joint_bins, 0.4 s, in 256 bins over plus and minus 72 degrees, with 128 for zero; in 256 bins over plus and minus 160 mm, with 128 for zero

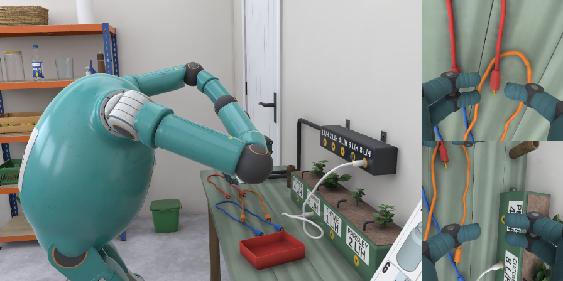R joints 69 53 -39 133 48 -96 81, 483 -112 162, 55 17 -82, 83 -11 54, 25, tips 0 -21 130, 12 20 130, -12 21 130. L joints 121 37 -112 94 106 -56 -110, 476 29 44, -2 -1 -100, 100 -6 -2, 25, tips 0 21 130, 12 -20 131, -12 -21 131. Torso joints 425. Base. Camera -99 -1248 497, 34 92 -20, 94 -35 -3

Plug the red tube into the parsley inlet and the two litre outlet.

128 128 128 128 128 128 128 50 128 128 128 128 128 128 128 128 128 127 127 128 128 127 129 129 50 128 128 128 128 128 128 128 128 128 128 128 128 128
